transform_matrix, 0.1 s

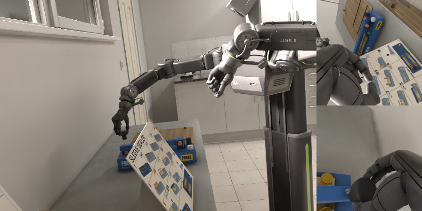R 613 -314 170, -1 0 -100, 88 48 0, 34, tips 13 14 104, 20 61 105, 5 61 105, -8 34 48, -18 34 44. L 471 269 367, 57 -2 -82, 34 92 21, 0, tips 15 -31 91, 16 -48 92, 6 -37 62, -8 -34 56, -18 -33 50. Base. Camera 1009 1031 535, -40 -90 -18, -90 42 -13
right matrix: -0.478 0.878 -0.006 0.613 0.878 0.478 0.003 -0.314 0.006 -0.004 -1.000 0.170; gripper: 0.034; thumb: 0.013 0.014 0.104; index: 0.020 0.061 0.105; middle: 0.005 0.061 0.105; ring: -0.008 0.034 0.048; little: -0.018 0.034 0.044
left matrix: -0.749 0.338 0.570 0.471 0.396 0.918 -0.023 0.269 -0.531 0.209 -0.821 0.367; gripper: 0.000; thumb: 0.015 -0.031 0.091; index: 0.016 -0.048 0.092; middle: 0.006 -0.037 0.062; ring: -0.008 -0.034 0.056; little: -0.018 -0.033 0.050
base: 0.000 0.000 0.000

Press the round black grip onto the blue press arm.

right matrix: -0.497 0.868 -0.003 0.618 0.868 0.497 -0.001 -0.304 0.001 -0.004 -1.000 0.169; gripper: 0.020; thumb: 0.014 0.030 0.101; index: 0.019 0.053 0.103; middle: 0.005 0.054 0.103; ring: -0.008 0.034 0.049
left matrix: -0.748 0.338 0.571 0.471 0.397 0.918 -0.023 0.269 -0.532 0.210 -0.821 0.367; middle: 0.006 -0.037 0.063; ring: -0.009 -0.034 0.056
